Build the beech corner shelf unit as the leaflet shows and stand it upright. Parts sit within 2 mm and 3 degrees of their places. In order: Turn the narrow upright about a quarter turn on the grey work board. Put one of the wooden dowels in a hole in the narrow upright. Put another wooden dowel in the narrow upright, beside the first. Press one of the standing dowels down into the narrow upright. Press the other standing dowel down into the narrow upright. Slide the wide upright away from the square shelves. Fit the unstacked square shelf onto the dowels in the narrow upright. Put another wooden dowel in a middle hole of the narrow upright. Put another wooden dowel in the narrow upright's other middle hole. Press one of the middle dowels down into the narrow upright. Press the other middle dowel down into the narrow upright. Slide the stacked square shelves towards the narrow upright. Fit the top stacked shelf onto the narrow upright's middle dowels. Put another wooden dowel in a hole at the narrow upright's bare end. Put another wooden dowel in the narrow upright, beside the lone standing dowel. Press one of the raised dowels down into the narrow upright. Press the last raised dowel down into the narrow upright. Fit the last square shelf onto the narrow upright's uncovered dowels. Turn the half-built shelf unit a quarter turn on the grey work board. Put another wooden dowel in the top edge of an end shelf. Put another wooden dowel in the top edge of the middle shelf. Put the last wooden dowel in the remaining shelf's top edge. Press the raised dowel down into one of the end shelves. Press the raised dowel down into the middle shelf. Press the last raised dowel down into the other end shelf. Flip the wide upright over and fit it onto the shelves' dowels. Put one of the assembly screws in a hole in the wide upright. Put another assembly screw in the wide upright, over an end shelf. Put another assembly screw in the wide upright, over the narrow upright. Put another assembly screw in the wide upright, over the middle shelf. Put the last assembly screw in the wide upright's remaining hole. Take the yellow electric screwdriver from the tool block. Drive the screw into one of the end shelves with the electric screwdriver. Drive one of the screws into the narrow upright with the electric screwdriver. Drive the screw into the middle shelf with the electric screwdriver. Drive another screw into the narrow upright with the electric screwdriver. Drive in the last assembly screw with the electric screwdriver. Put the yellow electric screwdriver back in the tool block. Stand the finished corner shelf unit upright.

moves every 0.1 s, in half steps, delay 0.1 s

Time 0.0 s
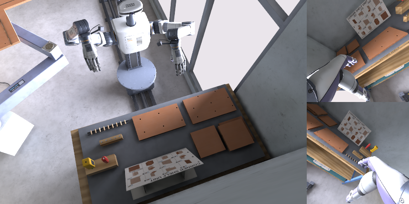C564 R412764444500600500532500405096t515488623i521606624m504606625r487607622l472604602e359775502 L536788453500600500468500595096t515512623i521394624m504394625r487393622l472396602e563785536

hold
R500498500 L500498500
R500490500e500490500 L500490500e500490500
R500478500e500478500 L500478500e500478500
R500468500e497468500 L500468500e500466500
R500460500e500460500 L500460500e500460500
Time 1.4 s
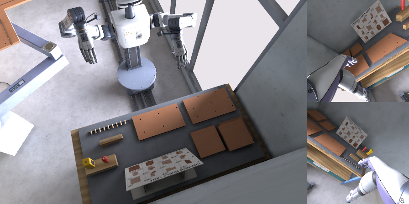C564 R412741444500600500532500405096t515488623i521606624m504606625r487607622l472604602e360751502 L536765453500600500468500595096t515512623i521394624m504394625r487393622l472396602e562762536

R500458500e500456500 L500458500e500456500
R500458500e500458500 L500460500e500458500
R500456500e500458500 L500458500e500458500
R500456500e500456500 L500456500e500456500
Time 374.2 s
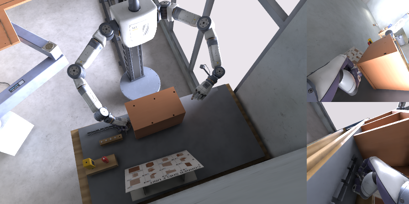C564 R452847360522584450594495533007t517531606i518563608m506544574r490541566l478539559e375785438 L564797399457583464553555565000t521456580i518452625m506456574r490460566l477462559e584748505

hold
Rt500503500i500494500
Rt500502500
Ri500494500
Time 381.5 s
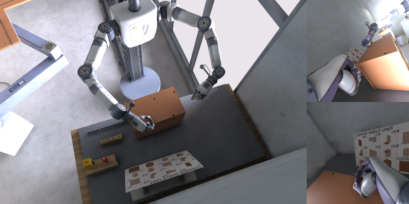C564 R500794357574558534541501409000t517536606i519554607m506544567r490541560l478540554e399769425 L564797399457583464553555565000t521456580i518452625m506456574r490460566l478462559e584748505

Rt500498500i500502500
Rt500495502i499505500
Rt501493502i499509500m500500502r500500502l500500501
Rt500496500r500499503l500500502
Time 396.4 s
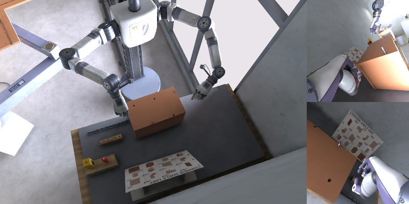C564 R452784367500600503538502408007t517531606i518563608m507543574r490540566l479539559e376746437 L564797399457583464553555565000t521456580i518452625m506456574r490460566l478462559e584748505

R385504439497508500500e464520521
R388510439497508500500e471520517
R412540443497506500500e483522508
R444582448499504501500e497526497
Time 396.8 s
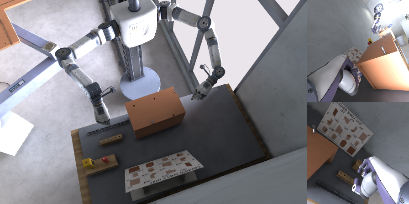C564 R430788354501600501533500406007t517531606i518563608m507543574r490540566l479539559e370750440 L564797399457583464553555565000t521456580i518452625m506456574r490460566l478462559e584748505

R479614456499502501500e509528489
R502624462
R510628468
R513626471
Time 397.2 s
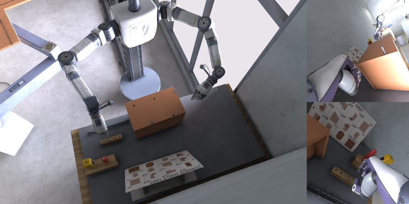C564 R428813346500600501532501405007t517531606i518563608m507543574r490540566l479539559e373757436 L564797399457583464553555565000t521456580i518452625m506456574r490460566l477462559e584748505

R510610473
R507590479
R506552486e523514486
R504520496
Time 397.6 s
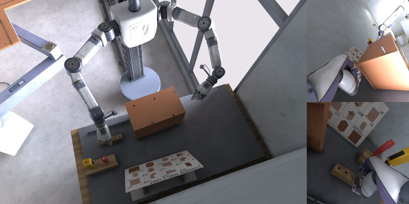C564 R430831341500600501533501405007t517531606i518563608m507543574r490540566l479539559e380763432 L564797399457583464553555565000t521456580i518452625m506456574r490460566l477462559e584748505

hold
hold
hold
hold
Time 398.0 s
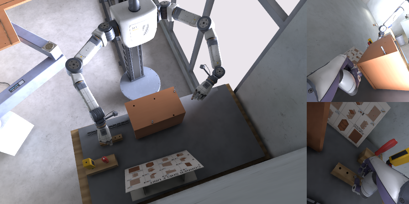C564 R430831341500600500532500405007t517531606i518563608m507543574r490540566l479539559e380763432 L564797399457583464553555565000t521456580i518452625m506456574r490460566l478462559e584748505

R500510500
R500518500
R500522500
R500520500
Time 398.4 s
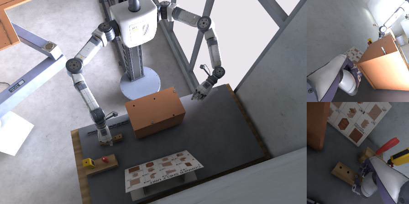C564 R430834341500600500532500405007t517531606i518563608m507543574r490540566l479539559e380764432 L564797399457583464553555565000t521456580i518452625m506456574r490460566l478462559e584748505

R500516500
R500510500
hold
R499504501
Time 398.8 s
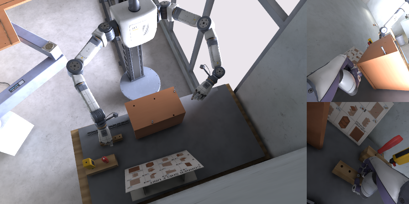C564 R430836341500600500532500405007t517531606i518563608m507543574r490540566l479539559e381765432 L564797399457583464553555565000t521456580i518452625m506456574r490460566l478462559e584748505

hold
Ri500501500
Rt500505500i500496500
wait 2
R500504500i500496501
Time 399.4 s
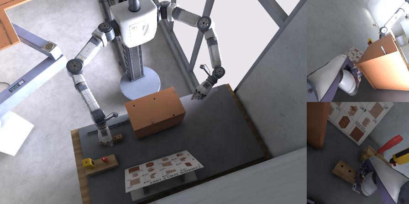C564 R430836341500600500532500405001t517535606i518560607m507543574r490540566l479539559e380765432 L564797399457583464553555565000t521456580i518452625m506456574r490460566l477462559e584748505

Ri500496501
Ri500496500
Rt501498500i500499500
Rt501499499i500500499m500500499r500500499l500500499
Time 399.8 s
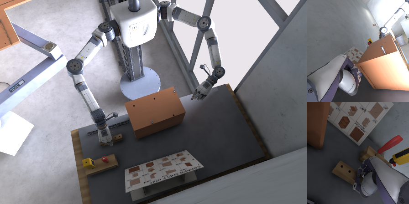C564 R430836341500600500532500405001t517535607i518557608m507543574r490540566l479539559e381765432 L564797399457583464553555565000t521456580i518452625m506456574r490460566l477462559e584748505

R499504501t500501499i500499500m500500498r500500498l500500498
R499496501t500502499m500500497r500500497
R499488501i500498500l500500498
R500478500
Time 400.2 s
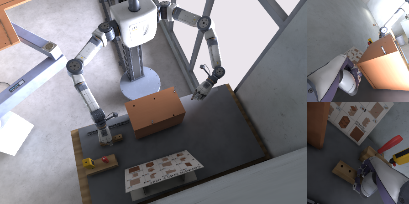C564 R430836341500600500532500405001t517535606i518557608m507544571r490540563l479539557e380764432 L564797399457583464553555565000t521456580i518452625m506456574r490460566l478462559e584748505

R501470499r500501499
R501464499
R500462500
R500456500
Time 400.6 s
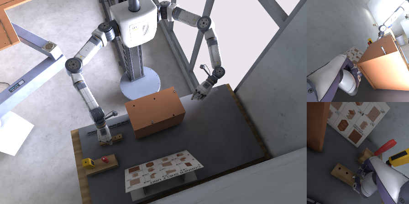C564 R430829341500600500532500405000t517535606i518557608m507543571r490541562l478539557e379762433 L564797399457583464553555565000t521456580i518452625m506456574r490460566l478462559e584748505

R500450500
R500440500e496474504
R500428500
R500406500
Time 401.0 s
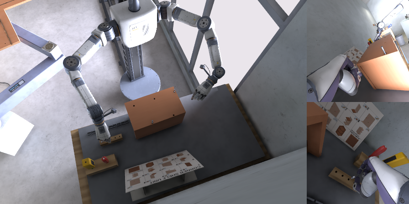C564 R430816341500600500532500405000t517535606i518557608m507543571r490541562l478539557e378758434 L564797399457583464553555565000t521456580i518452625m506456574r490460566l477462559e584748505

R500384500
R500372500e506456503
R506372500
R530384508501498501500
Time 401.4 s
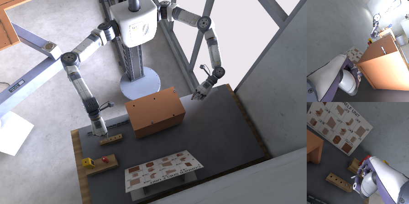C564 R430791341500600500532500405000t517535606i518557608m507543571r490541562l478539557e379750434 L564797399457583464553555565000t521456580i518452625m506456574r490460566l477462559e584748505

R559404515501496501500
R592438523500494500500
R613472527500492500500e545470487
R625490532500490500500
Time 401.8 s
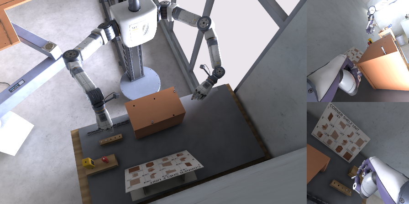C564 R447777346500600500536500407000t517535606i518557608m507543571r490541562l478539557e387743432 L564797399457583464553555565000t521456580i518452625m506456574r490460566l478462559e584748505

R627492533500490500500
R625494532500490500500
R624492530500490500500e571480484
R627492533500490500500
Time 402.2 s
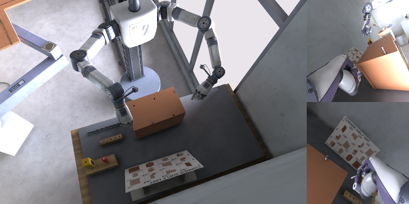C564 R473775353500600500543500410000t517535606i518557608m507543571r490541562l478539557e400739428 L564797399457583464553555565000t521456580i518452625m506456574r490460566l478462559e584748505

R625490532500492500500
R627492533499492499500
R625492532499490499500e592486494
R623492532500490500500
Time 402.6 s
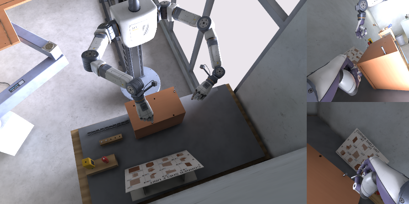C564 R499774360500600500549500413000t517535606i518557608m507543571r490541562l478539557e418737427 L564797399457583464553555565000t521456580i518452625m506456574r490460566l478462559e584748505

R623490532500490500500
R621498533500492500500
R613504530500492500500
R586528523e573512512
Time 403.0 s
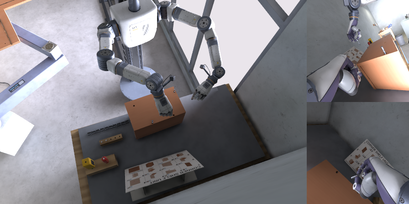C564 R524773367499600500554501416000t517535606i518557608m507543571r490541562l478539557e440737429 L564797399457583464553555565000t521456580i518452625m506456574r490460566l478462559e584748505

R552550514499496499500e537516503
R520562503
R503558500
R497538500
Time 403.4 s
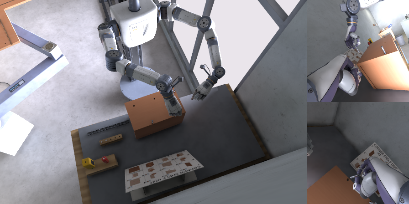C564 R531784369500600500556500417000t517535606i518557608m507543571r490541562l478539557e444741428 L564797399457583464553555565000t521456580i518452625m506456574r490460566l478462559e584748505

R500514500
hold
hold
hold
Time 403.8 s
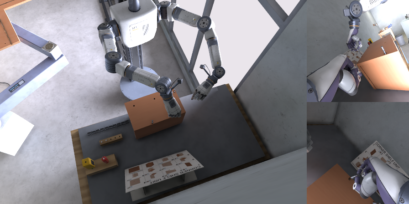C564 R531786369500600500556500417000t517535606i518557608m507543571r490541562l478539557e444742428 L564797399457583464553555565000t521456580i518452625m506456574r490460566l478462559e584748505

hold
R499502501504500501500
R499506501506500500500
R499510501
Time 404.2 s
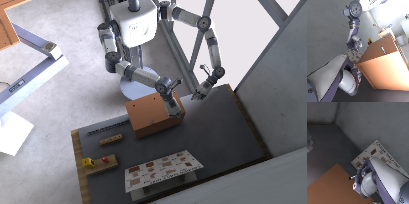C564 R531786369500600502556502417000t517535606i518557608m507543571r490541562l478539557e444743428 L564797399457583464553555565000t521456580i518452625m506456574r490460566l477462559e584748505

R499512499501500501500
R499512499
R500514500500500500500
R500514500
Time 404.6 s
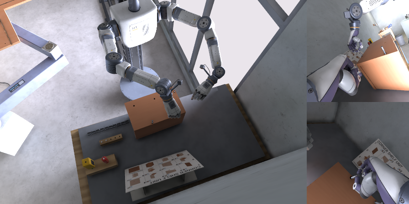C564 R531789369499600503556503417000t517535606i518557608m507543571r490541562l478539557e444744428 L564797399457583464553555565000t521456580i518452625m506456574r490460566l477462559e584748505

R500514500
R500514500
R500514500
hold
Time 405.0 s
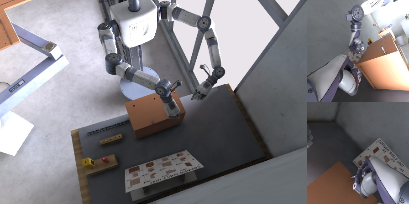C564 R531792369499600502556502417000t517535606i518557608m507543571r490541562l478539557e444745427 L564797399457583464553555565000t521456580i518452625m506456574r490460566l477462559e584748505

R500504500
hold
hold
hold
hold
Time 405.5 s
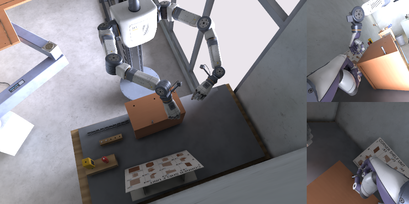C564 R531793369499600502556502417000t517535606i518557608m507543571r490541562l478539557e443745427 L564797399457583464553555565000t521456580i518452625m506456574r490460566l478462559e584748505

hold
R501498501
hold
hold
hold
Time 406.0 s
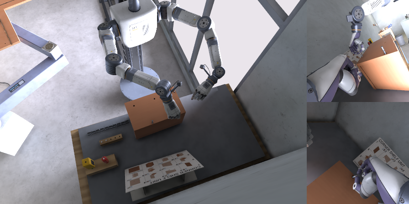C564 R531792369499600502556502417000t517535606i518557608m507543571r490541562l478539557e444745427 L564797399457583464553555565000t521456580i518452625m506456574r490460566l477462559e584748505

Rt500501500
Rt500501500i500499500
Rt500499500i500501500
Rt500496501i500503500
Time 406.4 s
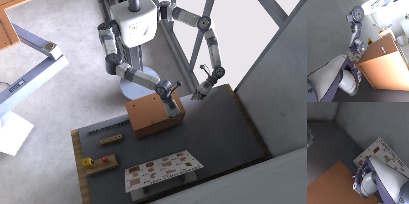C564 R531792369499600502556502417001t517535606i518557608m507543571r490541562l478539557e444745427 L564797399457583464553555565000t521456580i518452625m506456574r490460566l478462559e584748505

Rt500495501i499505500
Rt500496500
Rt500499499i499504500m500500502r500500502l500500501
Rl500500502
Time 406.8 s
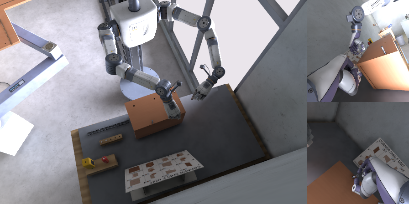C564 R531792369499600502556502417007t517530606i518562608m507543571r490541563l478539557e444745427 L564797399457583464553555565000t521456580i518452625m506456574r490460566l478462559e584748505

hold
R500492500m500500502r500500502
R500482500l501500501
R500462500r500499501
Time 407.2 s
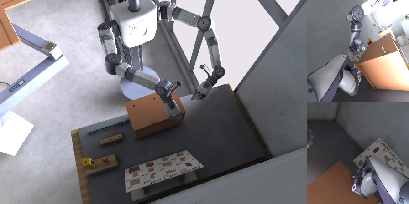C564 R531791369500600502556502417007t517531606i518564608m507543574r490541565l478539559e444745427 L564797399457583464553555565000t521456580i518452625m506456574r490460566l478462559e584748505

R494450500
R470466492500502500500e479476501
R439492483500504500500
R403510472500508500500
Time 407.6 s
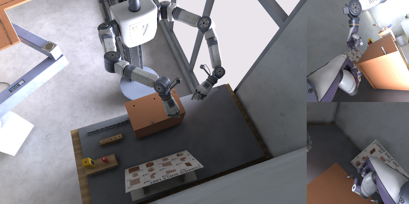C564 R525784368499600502555502416008t517531606i518564608m507543574r490540566l479539559e439741427 L564797399457583464553555565000t521456580i518452625m506456574r490460566l478462559e584748505

R379514467500508500500
R365518464500508500500e386504491
R370516467500508500500e394504500
R369516465500510500500e399508505
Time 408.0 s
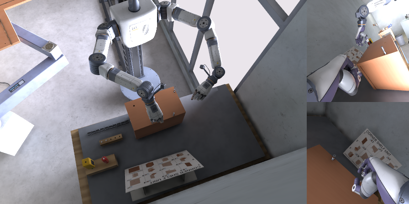C564 R499788360500600502549502413008t517531606i518564608m507543574r490540566l479539559e416742425 L564797399457583464553555565000t521456580i518452625m506456574r490460566l478462559e584748505

R370516467499510501500e406512510
R369516465499510501500e411516514
R368516464500508500500e416518517
R368518464500508500500e422520520
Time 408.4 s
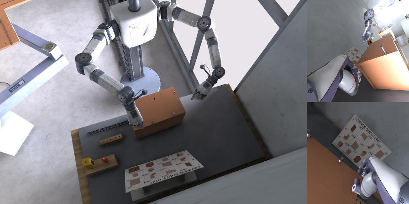C564 R472791353500600501543501410008t517531606i518564608m507543574r490540566l479539559e397745427 L564797399457583464553555565000t521456580i518452625m506456574r490460566l478462559e584748505

R370516464500510500500e432518522
R369516465500510500500
R369516465499510501500
R372520465499508501500
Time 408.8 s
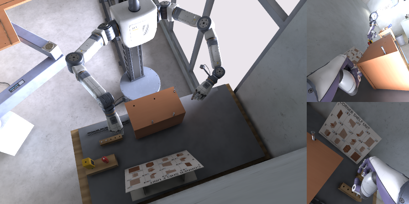C564 R445794345500600501537501407008t517531606i518564608m507543574r490540566l479539559e384749432 L564797399457583464553555565000t521456580i518452625m506456574r490460566l478462559e584748505

R376528467500508500500e457520522
R404560476500506500500e470526512
R435596482499506501500e480534508
R472624491e491540503
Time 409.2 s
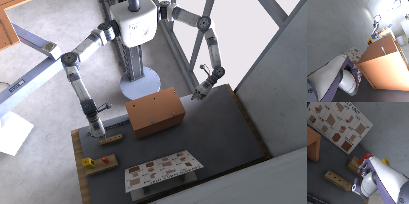C564 R424806339500600500533500405008t517531606i518564608m507543574r490540566l479539559e377755434 L564797399457583464553555565000t521456580i518452625m506456574r490460566l478462559e584748505

R492630497e501540496
R500614500
R500582500
R500546500
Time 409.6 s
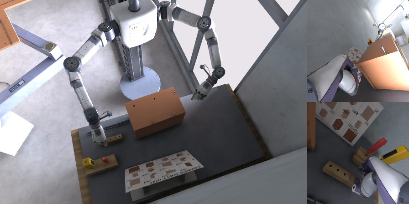C564 R423829339500600500532500405008t517531606i518564608m507543574r490540566l479539559e378763433 L564797399457583464553555565000t521456580i518452625m506456574r490460566l478462559e584748505

hold
hold
R501498501
hold
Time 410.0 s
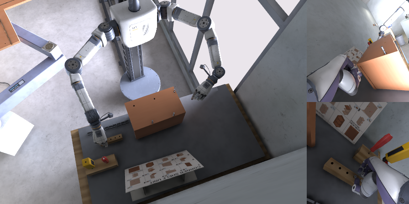C564 R423831339500600500532500405008t517531606i518564608m507543574r490540566l479539559e378764433 L564797399457583464553555565000t521456580i518452625m506456574r490460566l477462559e584748505

R500502500
R500510500
R500518500
R499520501
R499518501
